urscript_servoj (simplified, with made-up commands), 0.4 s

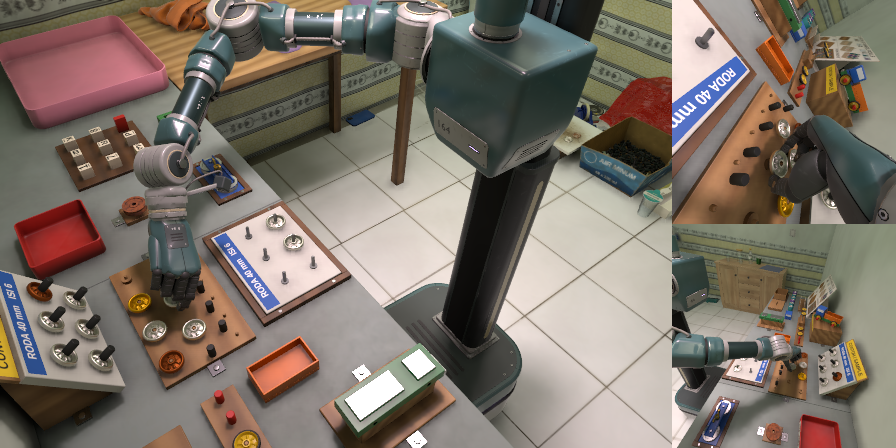R joints 92 42 -109 86 -63 33 112, 623 -83 40, 36 0 -93, 3 100 2, 21, tips 15 21 124, 15 70 125, 7 44 70, -10 40 62, -21 40 56. Torso joints 625. Base. Camera 680 524 765, -37 -59 -71, -84 54 0
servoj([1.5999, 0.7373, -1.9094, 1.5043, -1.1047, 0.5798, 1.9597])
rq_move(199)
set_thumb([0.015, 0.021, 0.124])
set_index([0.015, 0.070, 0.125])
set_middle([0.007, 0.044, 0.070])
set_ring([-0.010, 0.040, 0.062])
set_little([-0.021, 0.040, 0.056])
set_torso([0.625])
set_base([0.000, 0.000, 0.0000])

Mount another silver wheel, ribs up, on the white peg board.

servoj([1.6788, 0.8172, -1.9223, 1.6938, -1.1387, 0.6100, 2.0038])
rq_move(237)
set_thumb([0.016, 0.028, 0.123])
set_index([0.016, 0.063, 0.124])
set_middle([0.007, 0.044, 0.065])
set_ring([-0.010, 0.041, 0.058])
set_little([-0.021, 0.040, 0.053])
